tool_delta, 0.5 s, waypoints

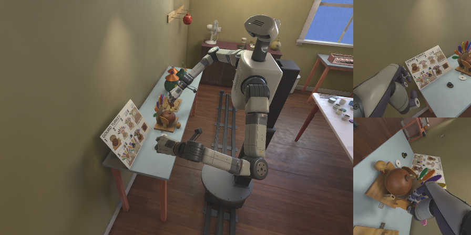R -11 860 1272, -46 87 19, -43 -3 -90, 0, tips 15 38 124, 24 54 125, 5 53 125, -10 43 56, -22 41 51. L -30 682 618, -15 88 44, 86 34 -38, 13, tips 17 -27 106, 18 -66 108, 7 -44 74, -10 -41 66, -21 -39 60. Base. Camera 1708, 2 63 78, 100 -4 0

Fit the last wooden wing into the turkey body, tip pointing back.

R510528510488500480499t502514495i498493497m500493497r501499501l501499501 L500500500500500500501t500500500i500500500m500500500r500500499l499500499 B500501500
